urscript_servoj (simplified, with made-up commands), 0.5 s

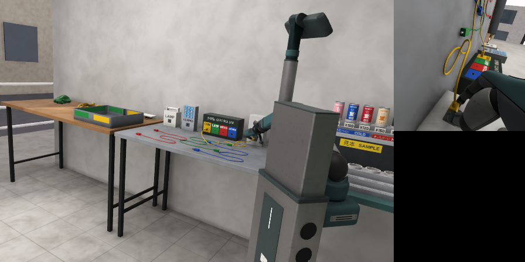R joints -84 62 53 3 -72, 178 842 850, 64 55 -54, -68 73 -6, 4, tips 18 33 124, 16 59 126, 7 45 63. Torso joints 485. Base. Camera -721 -851 1293, 28 93 -22, 96 -27 9
servoj([-1.4616, 1.0823, 0.9191, 0.0505, -1.2512])
rq_move(245)
set_thumb([0.018, 0.033, 0.124])
set_index([0.016, 0.059, 0.126])
set_middle([0.007, 0.045, 0.063])
set_torso([0.485])
set_base([0.000, 0.000, 0.0000])

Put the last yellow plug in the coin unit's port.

servoj([-1.4718, 1.0622, 0.9554, 0.0287, -1.2483])
rq_move(255)
set_thumb([0.019, 0.064, 0.110])
set_index([0.023, 0.026, 0.108])
set_base([0.000, 0.000, -0.0054])
